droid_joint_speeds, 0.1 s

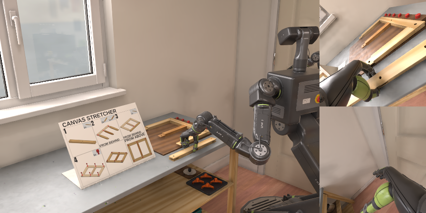R joints 10 61 32 124 78 -89 81, 417 -353 289, 35 71 -61, 80 -57 -20, 96, tips 15 -12 123, 21 106 124, 4 106 125, -13 107 122, -28 104 102. L joints -38 24 60 126 55 -78 -8, 217 514 17, 0 0 -100, -96 -29 0, 32, tips 15 -22 125, 24 -69 126, 6 -69 125, -10 -41 65, -21 -39 59. Torso joints 295. Base. Camera -1043 1278 712, 86 -41 -30, -43 -90 -2

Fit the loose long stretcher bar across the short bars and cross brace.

[0.00, 0.00, 0.00, 0.00, 0.00, 0.00, 0.00, 0.00, 0.000, 0.000, 0.000, 0.000, 0.000, 0.000, 0.000, 0.000, 0.000, 0.000, 0.000, 0.000, 0.000, 0.000, 0.000, 0.00, 0.01, 0.01, 0.02, 0.01, -0.02, 0.02, 0.84, 0.005, -0.037, -0.015, 0.000, 0.018, -0.007, 0.000, 0.015, -0.006, 0.000, 0.000, -0.013, 0.000, 0.000, 0.000, 0.000, 0.000, 0.000, 0.00]
